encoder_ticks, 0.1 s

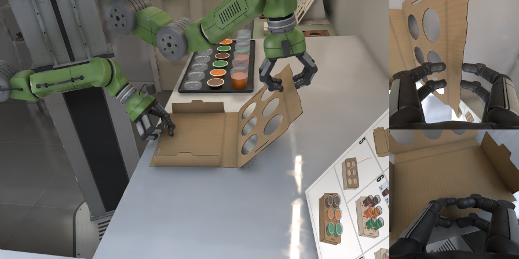R joints -71 -31 50 78 144 64 -81, 297 231 14, 47 54 -70, 76 -65 0, 0, tips 1 -2 144, 18 11 108, -18 11 108, -18 -11 108. L joints 41 5 52 68 106 159 -48, 435 526 154, 7 15 -99, 41 89 17, 26, tips 18 20 130, 18 -22 131, -18 -22 131, -18 20 130. Torso joints 745. Base. Camera 1064 114 545, -80 20 -56, 30 95 -9
1238,1692,2620,2931,3682,2776,1130,0,1,-2,144,18,11,108,-18,11,108,-18,-11,108,2513,2106,2644,2825,3254,3859,1504,26,18,20,130,18,-22,131,-18,-22,131,-18,20,130,745,0,0,2048

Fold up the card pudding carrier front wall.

1239,1697,2615,2923,3686,2773,1131,6,-1,-13,149,18,11,109,-18,11,108,-18,-11,108,2538,2237,2472,2797,3354,3772,1568,24,18,18,129,18,-22,131,-18,-22,131,-18,21,131,744,0,0,2048
